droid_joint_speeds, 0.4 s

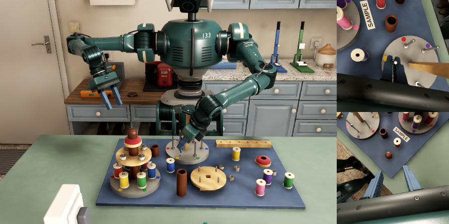R joints 116 91 -114 124 -77 67 -24, 382 -313 190, 27 39 -88, 82 -57 0, 45. L joints 78 10 -89 62 -71 72 -73, 500 -50 77, -24 -44 -86, -88 47 0, 5. Torso joints 466. Base. Camera 1435 -66 643, -91 -3 -42, -3 100 -1

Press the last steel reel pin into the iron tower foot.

[0.00, 0.00, 0.00, 0.00, 0.00, 0.00, 0.00, 0.59, -0.03, -0.03, -0.01, -0.02, -0.01, -0.01, -0.05, 1.00, 0.000, 0.000, 0.000, 0.000]
